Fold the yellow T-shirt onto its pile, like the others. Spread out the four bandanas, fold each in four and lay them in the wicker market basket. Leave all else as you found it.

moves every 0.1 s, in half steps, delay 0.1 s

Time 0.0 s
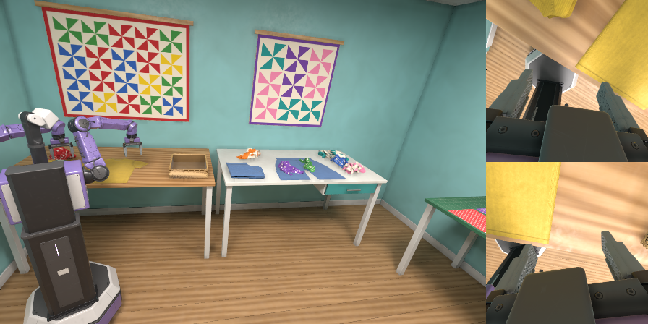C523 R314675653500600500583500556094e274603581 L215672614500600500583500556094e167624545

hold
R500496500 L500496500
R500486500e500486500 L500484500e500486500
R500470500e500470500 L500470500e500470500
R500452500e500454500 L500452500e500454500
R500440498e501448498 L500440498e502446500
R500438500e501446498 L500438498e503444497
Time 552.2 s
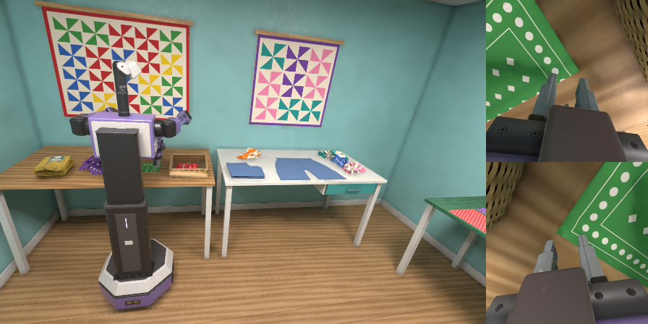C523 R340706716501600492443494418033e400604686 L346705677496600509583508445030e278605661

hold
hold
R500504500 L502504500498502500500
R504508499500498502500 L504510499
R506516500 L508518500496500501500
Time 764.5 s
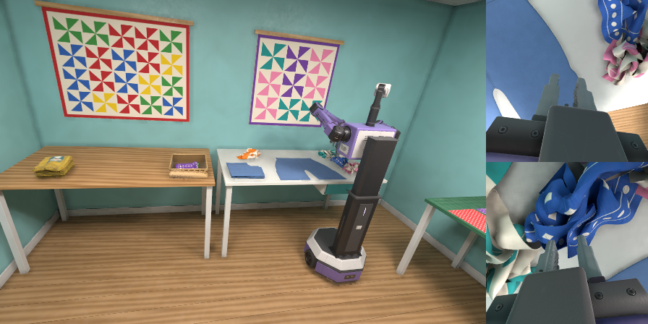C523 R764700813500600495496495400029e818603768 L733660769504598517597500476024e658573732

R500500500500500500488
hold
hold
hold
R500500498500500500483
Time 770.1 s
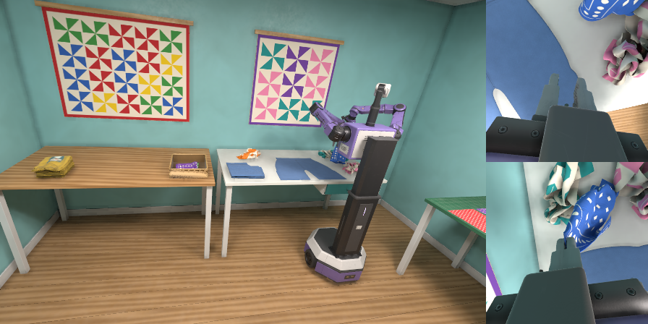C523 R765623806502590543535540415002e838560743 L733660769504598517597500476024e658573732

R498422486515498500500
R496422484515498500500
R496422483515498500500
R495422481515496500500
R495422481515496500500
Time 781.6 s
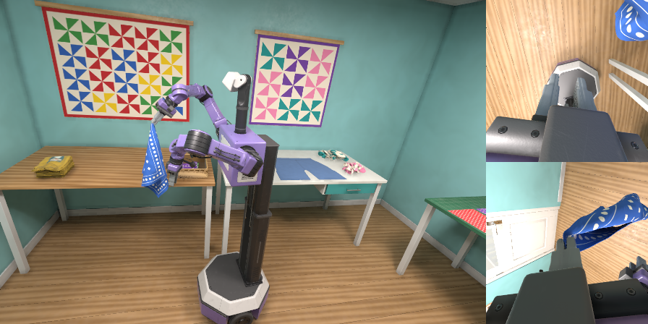C523 R385584560436576491565560547002e440552646 L416660533483598502512500599024e462573463

B527500502
B523500502
B518500502
B514500502
B510500501
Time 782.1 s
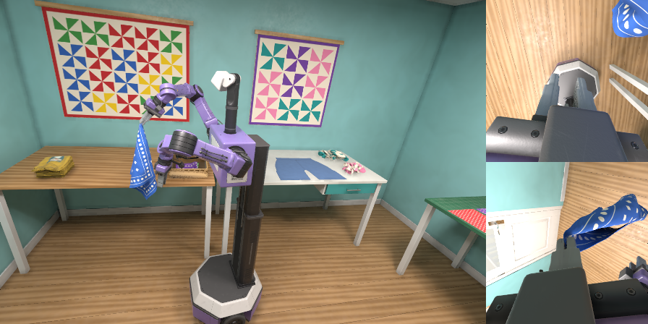C523 R372584555436577490565560547002e427552641 L403661528483598502512500599024e450573459

B506500501
hold
hold
hold
hold
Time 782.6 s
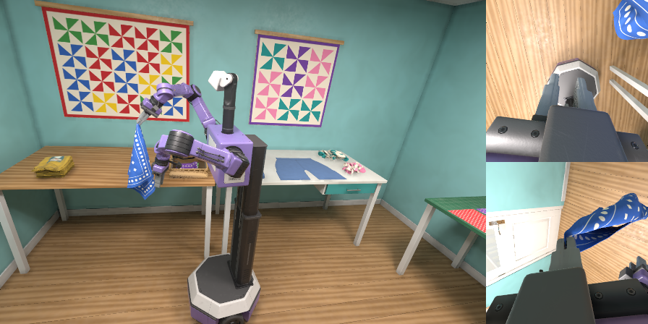C523 R370584554436576490564560547002e424552640 L401660527482598502511500599024e448573458

hold
hold
hold
hold
hold
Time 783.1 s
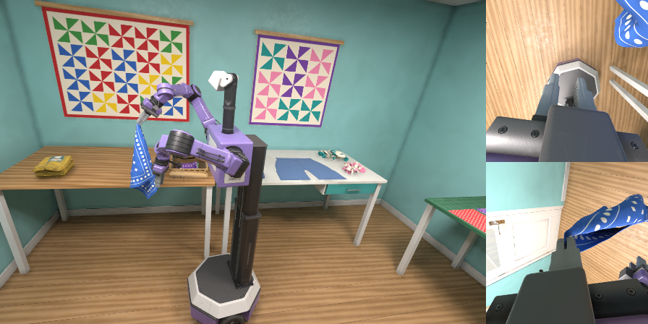C523 R370584554436576490564560547002e424552640 L401660527482598502511500599024e448573458

hold
hold
hold
hold
hold
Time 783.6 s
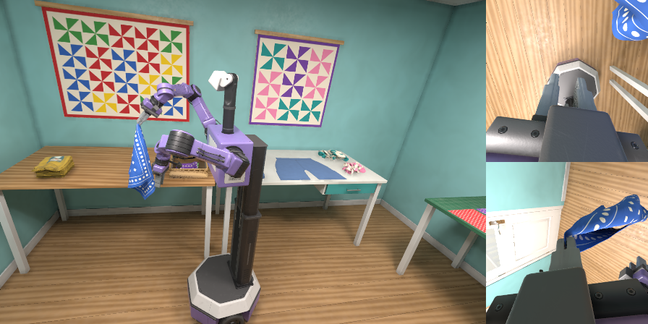C523 R370584554436576490564560547002e424552640 L401660527482598502511500599024e448573458

hold
hold
hold
hold
hold
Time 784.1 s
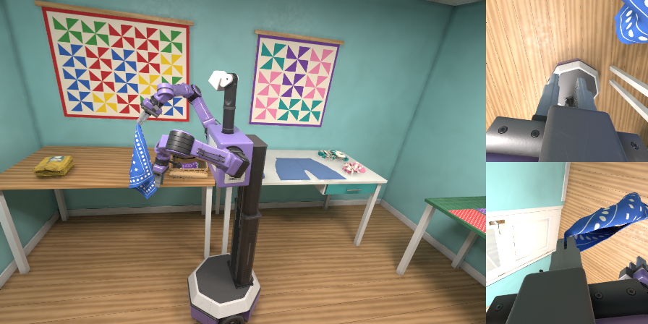C523 R370584554436576490564560547002e424552640 L401660527482598502511500599024e448573458

hold
hold
hold
hold
hold
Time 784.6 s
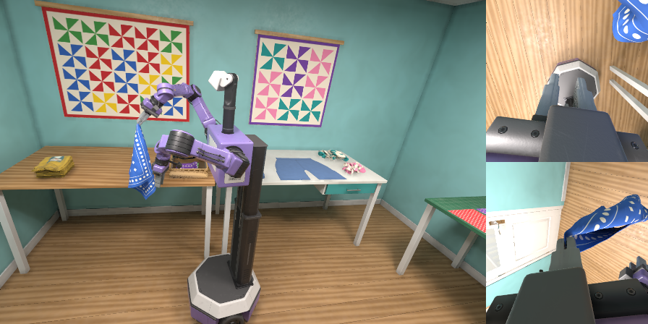C523 R370584554436576490564560547002e424552640 L401660527482598502511500599024e448573458

hold
B501500500
B505500498
B511500496
B519500492
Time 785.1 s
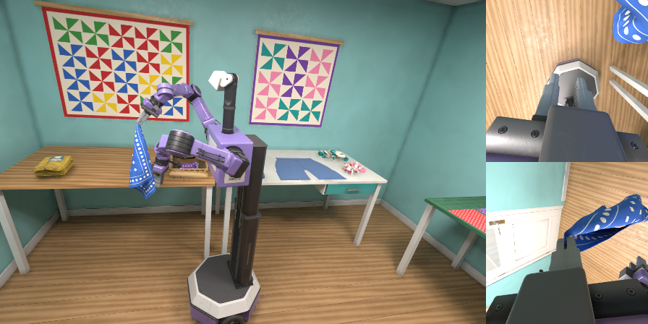C523 R370584554436576490564560547002e424552640 L401660527482598502511500599024e447573458

B527500490
B534500487
B540499484
B547499482
B553499481
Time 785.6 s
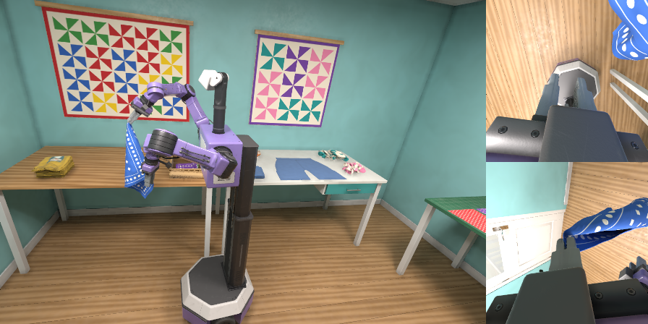C523 R356584554436576493566560545002e413552639 L386660526482598503515500599024e429573455

B558499481
R496502499 B562499477
B567498476
B570498475
L499500502 B573498475
